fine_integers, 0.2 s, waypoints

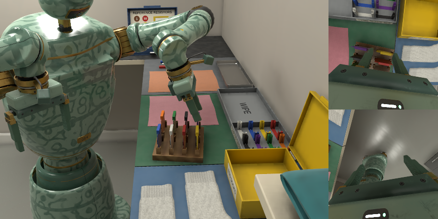R 417 -257 185, 0 1 -100, -2 -100 -1, 110. L 564 139 138, 30 23 -93, 58 -81 -1, 54. Base. Camera 1088 -558 595, -61 65 -46, 74 68 -2
41655,-25693,18516,-31350,260,20,11000,56370,13943,13840,-28215,-8988,-5483,5422,0,0,0

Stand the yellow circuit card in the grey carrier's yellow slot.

41688,-25731,18516,-31378,268,9,11000,56816,12744,12577,-28264,-9007,-5524,5422,0,3,0
